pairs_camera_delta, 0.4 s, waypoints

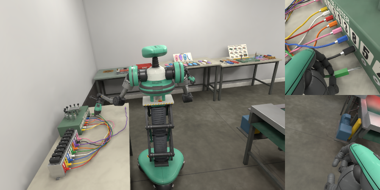R 557 -127 1980, -1 74 68, 100 6 -6, 7, tips 18 31 106, 18 63 108, 6 43 74, -10 40 66, -22 39 60. L -528 224 1898, -26 85 46, -9 -49 87, 0, tips 17 -37 106, 19 -54 108, 6 -45 62, -10 -43 55, -22 -42 51. Base. Camera 1766, -9 -91 -40

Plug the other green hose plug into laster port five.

R: position x=+0 y=+0 z=+0 grip=+1 thumb thumb_x=+0 thumb_y=+0 thumb_z=+1 index index_x=+0 index_y=+0 index_z=+0 middle middle_x=+0 middle_y=+0 middle_z=+0 ring ring_x=+0 ring_y=+0 ring_z=-1 little little_x=+0 little_y=+0 little_z=+0 | L: position x=-4 y=+3 z=-5 rotation rx=+0.0 ry=+0.0 rz=+0.0 grip=+1 thumb thumb_x=+2 thumb_y=-14 thumb_z=-8 index index_x=+3 index_y=+14 index_z=-9 middle middle_x=+0 middle_y=+0 middle_z=+0 ring ring_x=+0 ring_y=+1 ring_z=+0 little little_x=+1 little_y=+0 little_z=+0
